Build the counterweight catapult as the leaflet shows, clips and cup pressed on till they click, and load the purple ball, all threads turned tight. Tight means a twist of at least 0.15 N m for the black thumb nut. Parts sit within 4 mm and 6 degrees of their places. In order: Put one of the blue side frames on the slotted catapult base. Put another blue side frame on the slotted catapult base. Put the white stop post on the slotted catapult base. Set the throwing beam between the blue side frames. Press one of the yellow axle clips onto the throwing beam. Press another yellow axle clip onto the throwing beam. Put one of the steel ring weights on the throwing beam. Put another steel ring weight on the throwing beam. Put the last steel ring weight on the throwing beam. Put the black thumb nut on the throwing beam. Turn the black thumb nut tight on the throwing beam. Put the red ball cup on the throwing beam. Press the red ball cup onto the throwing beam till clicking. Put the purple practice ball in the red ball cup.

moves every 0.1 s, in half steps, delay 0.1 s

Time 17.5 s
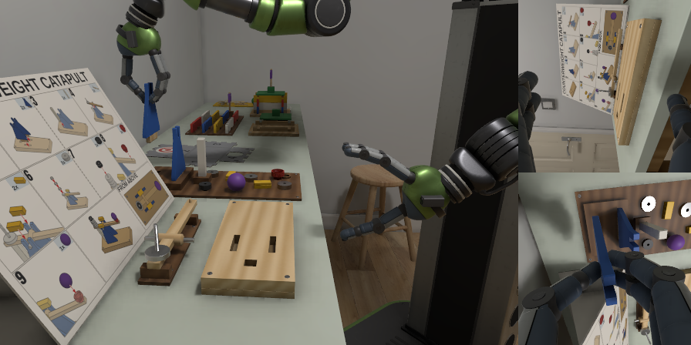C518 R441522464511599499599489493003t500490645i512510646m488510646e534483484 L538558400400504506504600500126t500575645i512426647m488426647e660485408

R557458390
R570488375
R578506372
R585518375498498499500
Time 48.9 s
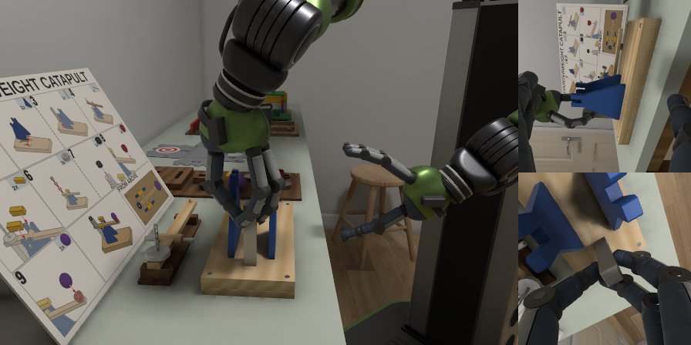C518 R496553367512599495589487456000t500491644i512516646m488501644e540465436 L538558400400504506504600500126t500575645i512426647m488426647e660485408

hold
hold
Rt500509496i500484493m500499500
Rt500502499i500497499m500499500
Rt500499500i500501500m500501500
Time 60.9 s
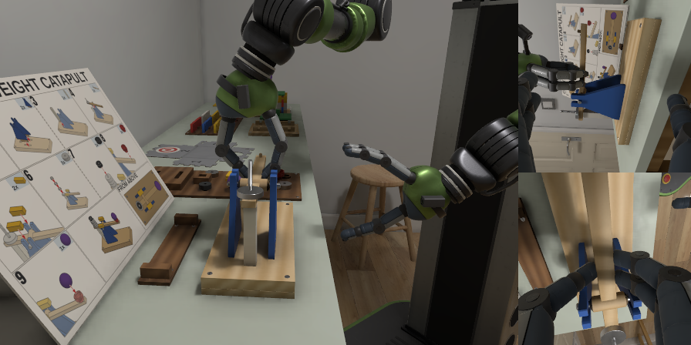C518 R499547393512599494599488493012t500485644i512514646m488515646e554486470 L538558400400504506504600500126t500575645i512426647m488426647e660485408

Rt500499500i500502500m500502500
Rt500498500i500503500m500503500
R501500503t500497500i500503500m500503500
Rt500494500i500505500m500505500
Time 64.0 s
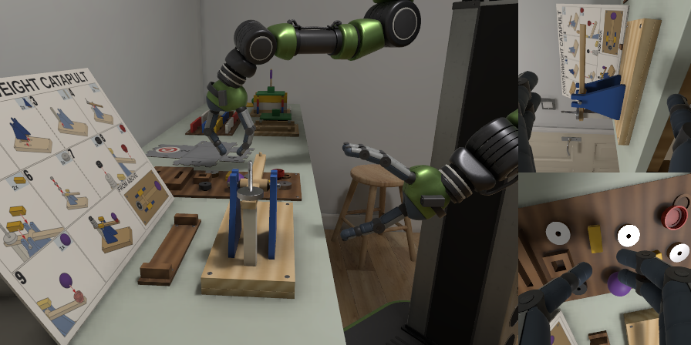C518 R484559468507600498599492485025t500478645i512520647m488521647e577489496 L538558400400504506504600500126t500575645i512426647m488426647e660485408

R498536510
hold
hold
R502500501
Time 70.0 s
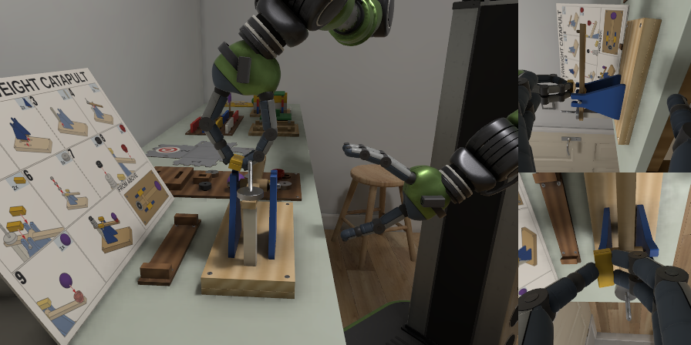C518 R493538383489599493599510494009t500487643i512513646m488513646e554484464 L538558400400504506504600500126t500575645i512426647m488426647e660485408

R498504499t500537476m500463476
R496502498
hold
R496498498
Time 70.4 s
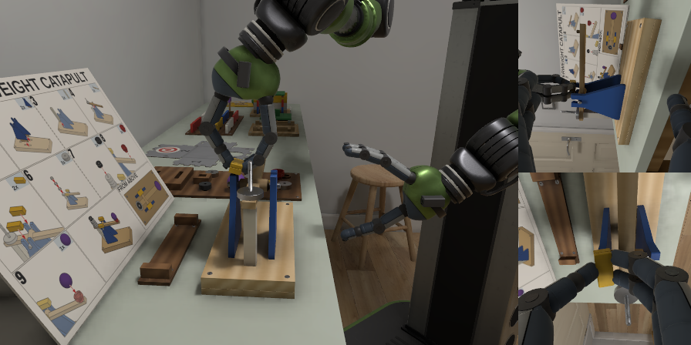C518 R493539383490599492599510494009t500486643i512513646m488513646e553484464 L538558400400504506504600500126t500575645i512426647m488426647e660485408

R498500499
hold
R502502501
R501504503501500498500
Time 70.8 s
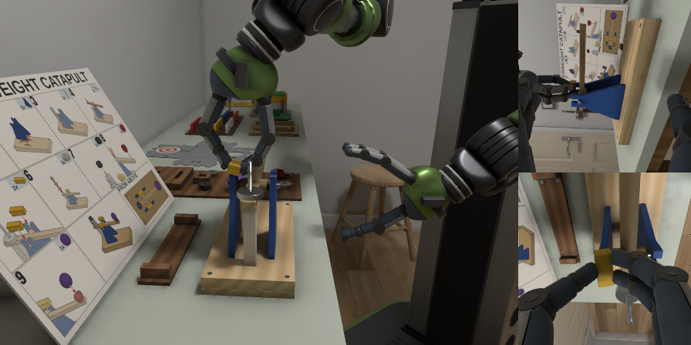C518 R492539382490599492599510494009t500486643i512513646m488513646e553484463 L538558400400504506504600500126t500575645i512426647m488426647e660485408

R499504502503500488500
R496506500507500477500
R494506500510502465500
R492504499510502461500
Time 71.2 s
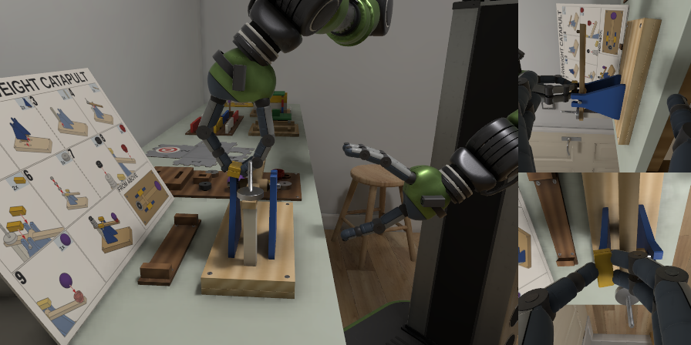C518 R492540382496600495600503494009t500486643i512513646m488513646e550482460 L538558400400504506504600500126t500575645i512426647m488426647e660485408

R494502500509502469500
hold
hold
hold
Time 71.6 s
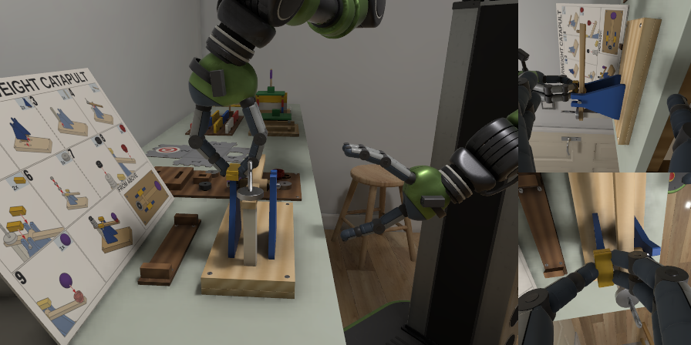C518 R491541382512599499599488493009t500486643i512513646m488513646e546479456 L538558400400504506504600500126t500575645i512426647m488426647e660485408

hold
R503504503
R502510505
R502516505t500537476i500463475m500463475
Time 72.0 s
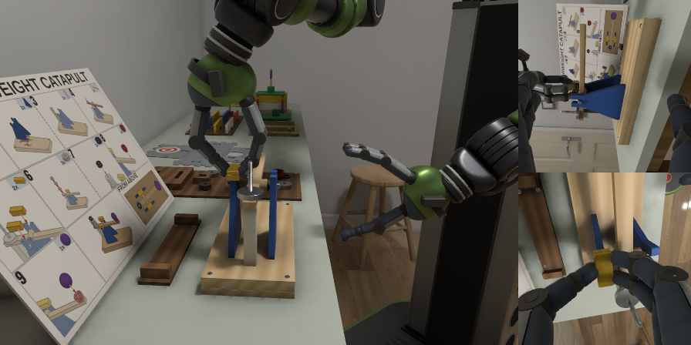C518 R491541382512599499599488493009t500486643i512513646m488513646e546479456 L538558400400504506504600500126t500575645i512426647m488426647e660485408

R502520505
R503524508
R503528508
R503528508t500539471i500465479m500466480
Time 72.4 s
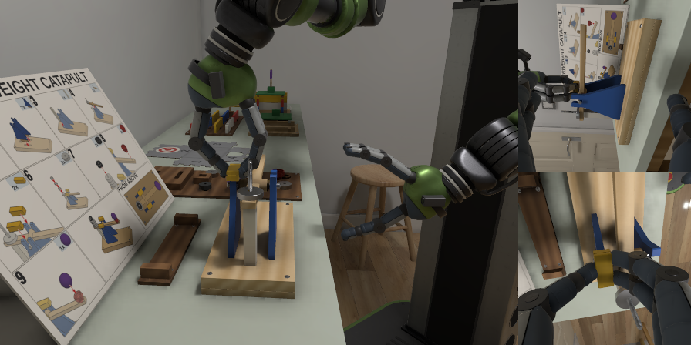C518 R491542382512599499599488493009t500486643i512512646m488513646e546479456 L538558400400503506503600500126t500575645i512426647m488426647e660485408

R503526508501500498500
R505526509
hold
Rt500536474m500464479
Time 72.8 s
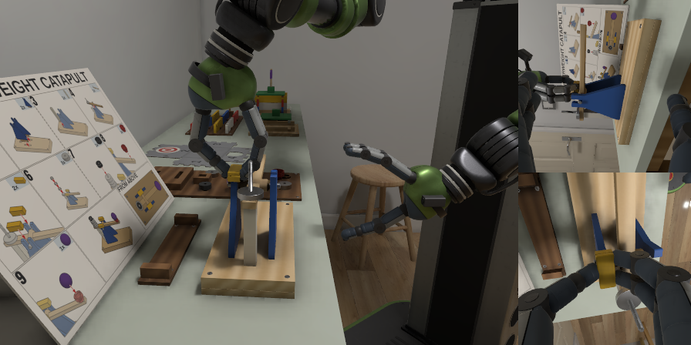C518 R491542382512599498599488493009t500488641i512514646m488515646e546479456 L538558400400503506503600500126t500575645i512426647m488426647e660485408

hold
R503520508
R502516505
R502510505
R502506505
R502500505
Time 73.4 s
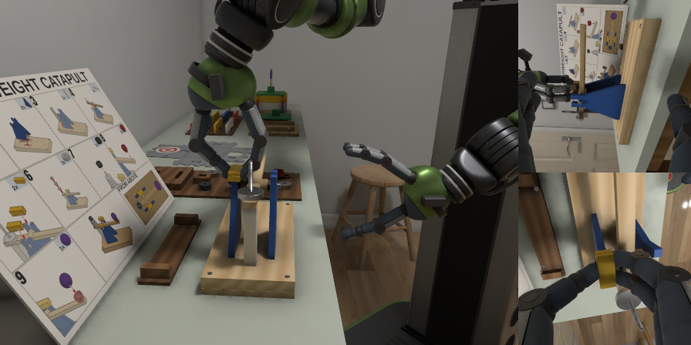C518 R491542382513599499599487493009t500488641i512514646m488515646e546480456 L538558400400504506504600500126t500575645i512426647m488426647e660485408

R501496503
R501494503t500520489i500480491m500480491
Rt500500499i500499500m500499500
Rt500499500i500501500m500501500
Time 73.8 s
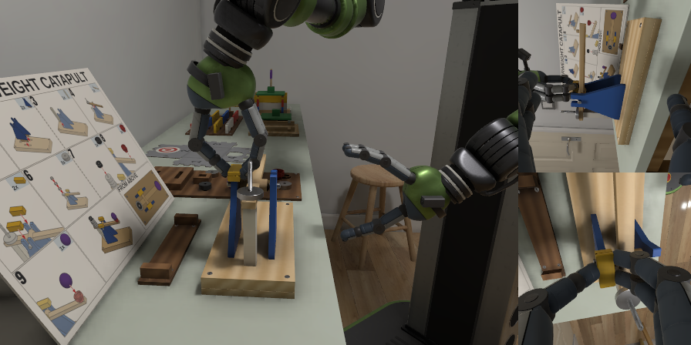C518 R491541382513599499599487493011t500486642i512515647m488515646e546480456 L538558400400504506504600500126t500575645i512426647m488426647e660485408

Rt500499500i500503500m500503500
Rt500499500i500503500m500503500
hold
hold
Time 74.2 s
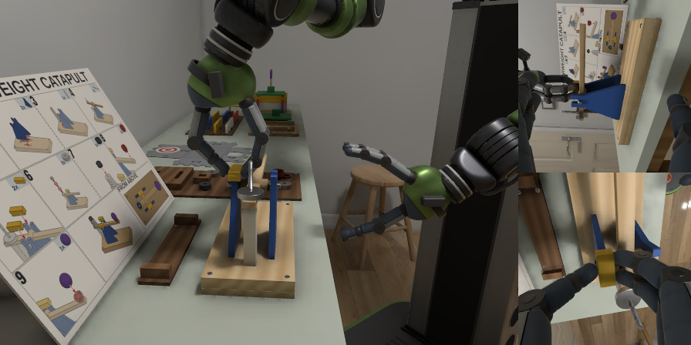C518 R491541382513599499599487493017t500484642i512518647m488518647e546480456 L538558400400504506504600500126t500575645i512426647m488426647e660485408

hold
Rt500499501i500503500m500502500
hold
Rt500498501m500502500
Rt500496502
Rt500496502m500501500
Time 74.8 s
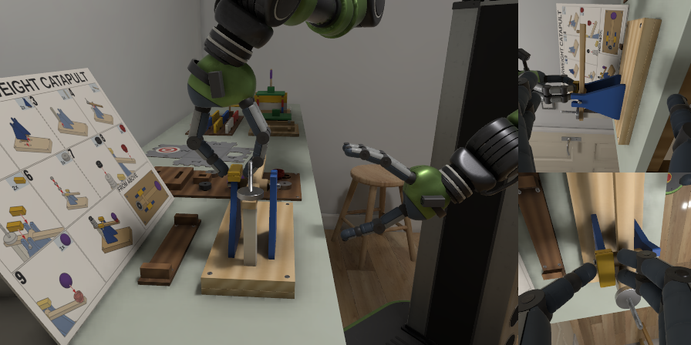C518 R491541382513599499599487493022t500482644i512521647m488521647e546480456 L538558400400504506504600500126t500575645i512426647m488426647e660485408

Rt500496502
R501496503
R501478503
R502460510500504500500i500499500m500499500
R505450535500514500500
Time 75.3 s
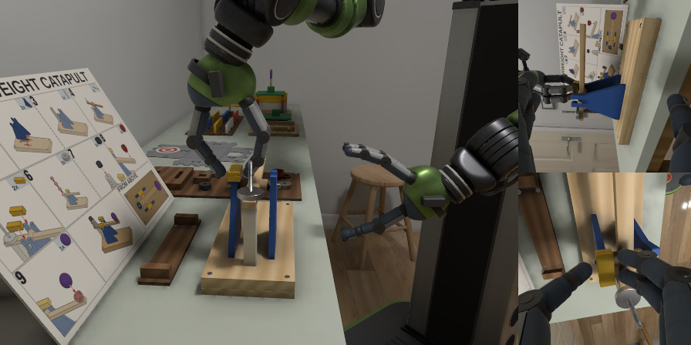C518 R491540382513599499599487493026t500478645i512521647m488521647e546480456 L538558400400504506504600500126t500575645i512426647m488426647e660485408

R508454564500524500500
R513472594502536501500
R514492612502542501500
R516506622502548501500
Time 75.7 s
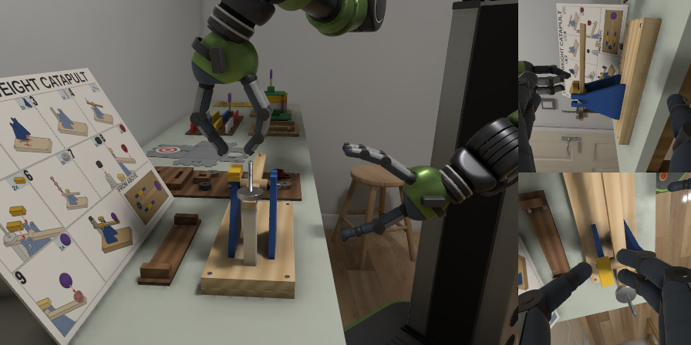C518 R492533392512599498597488480025t500478645i512521647m488520647e549483464 L538558400400504506504600500126t500575645i512426647m488426647e660485408

R517514624502548501500
R517514624502550501500
R517516624504550502500
R517516620504550502500
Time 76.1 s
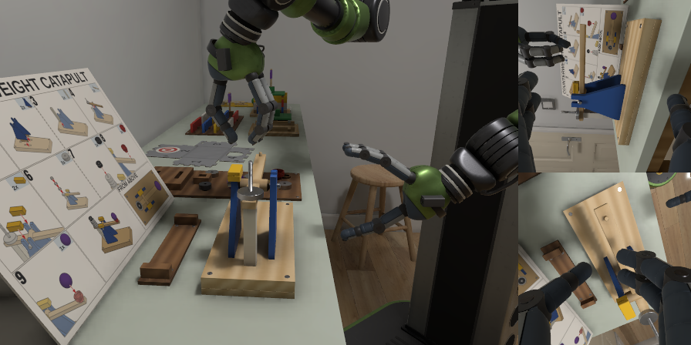C518 R494535411511599495589488456025t500478645i512520647m488520647e556488477 L538558400400504506504600500126t500575645i512426647m488426647e660485408

R515520615504550502500
R515524604502548501500
R515528593502548501500
R517532583502548501500
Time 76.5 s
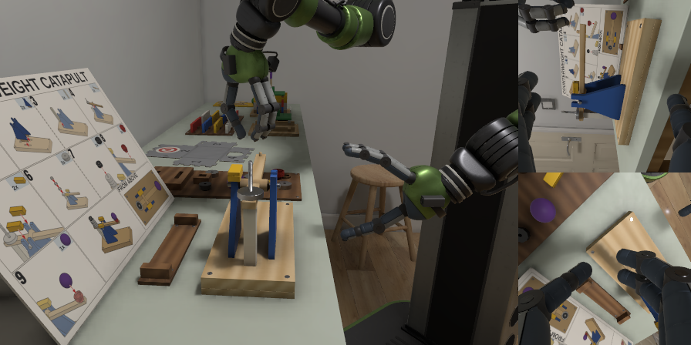C518 R496539429508599493574489433025t500478645i512520647m488520647e562489486 L538558400400504506504600500126t500575645i512426647m488426647e660485408

R517536574504550502500
R515538567503550503500
R516540561503550503500
R516542559502548501500
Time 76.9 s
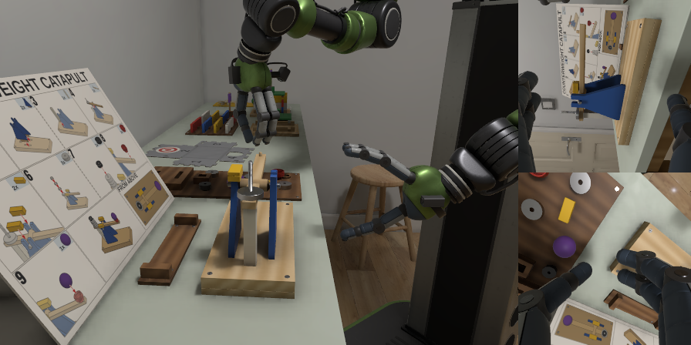C518 R498544440505600493553491416025t500478645i512520647m488520647e566490491 L538558400400504506504600500126t500575645i512426647m488426647e660485408

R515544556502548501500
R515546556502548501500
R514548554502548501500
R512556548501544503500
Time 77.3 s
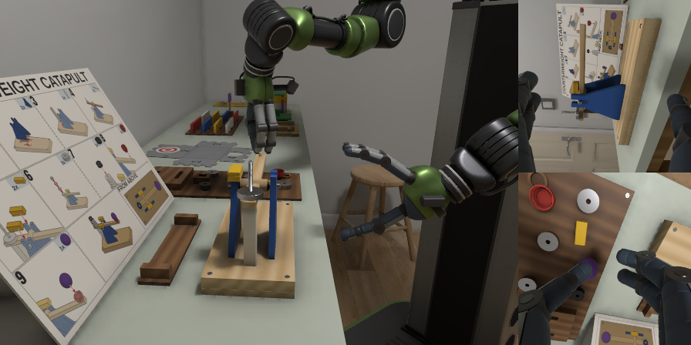C518 R501551449503600492529492405025t500478645i512520647m488520647e569490494 L538558400400504506504600500126t500575645i512426647m488426647e660485408

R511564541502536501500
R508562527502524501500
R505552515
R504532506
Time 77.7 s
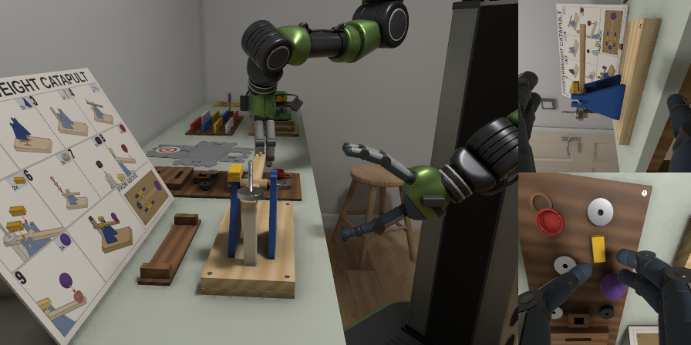C518 R502561455501600493511493401025t500478645i512520647m488520647e570490494 L538558400400504506504600500126t500575645i512426647m488426647e660485408

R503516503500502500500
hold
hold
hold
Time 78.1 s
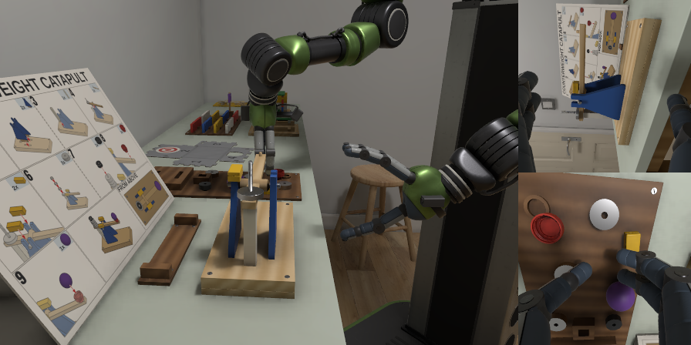C518 R502564456501600493509493401025t500478645i512520647m488520647e570490494 L538558400400504506504600500126t500575645i512426647m488426647e660485408

R503494488500502500500
R506490476
R508490460499504502500
R510496454499506502500
R509502458
